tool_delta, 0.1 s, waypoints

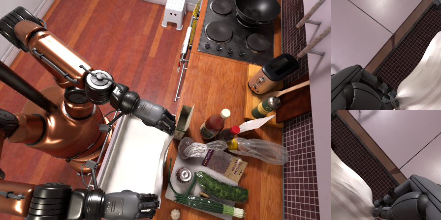R -2 490 -37, 68 73 -4, 73 -69 -5, 0, tips 12 31 106, 19 42 105, 5 43 107, -11 39 102. L 38 490 135, 62 74 -27, -67 68 30, 0, tips 13 -31 104, 17 -43 106, 4 -41 106, -10 -39 102. Camera 1833, 5 93 37, 100 -6 0

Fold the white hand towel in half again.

R499502503500500500500t502522491i498489495m500492496r500501500 L499498502500500500500t502484494i499513494m500505497r500500500
